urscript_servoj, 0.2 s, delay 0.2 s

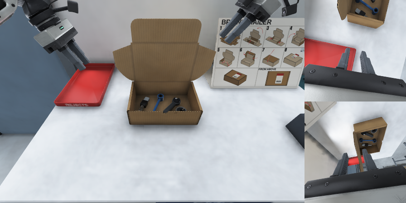R joints 110 32 -105 41 -46 95 -78, 581 -241 1060, 0 50 -87, -100 0 0, 38. L joints 85 44 -65 74 101 -99 -58, 525 231 993, 0 -39 -92, -100 1 0, 29. Torso joints 346. Base. Head 0 45. Camera 121 0 1221, 70 0 -71, 0 -100 0
servoj([1.9205, 0.5616, -1.8251, 0.7129, -0.8107, 1.6566, -1.3617]) # right
rq_move(166) # right
servoj([1.4881, 0.7749, -1.1269, 1.2906, 1.7594, -1.7272, -1.0165]) # left
rq_move(189) # left
set_torso([0.346])
set_base([0.000, 0.000, 0.0000])
set_head([0.0017, 0.7894])

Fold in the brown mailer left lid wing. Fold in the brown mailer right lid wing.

servoj([1.9190, 0.5630, -1.8251, 0.7151, -0.8107, 1.6546, -1.3618]) # right
servoj([1.3656, 0.6212, -0.9914, 0.9415, 2.0183, -1.5799, -1.2368]) # left
set_torso([0.347])
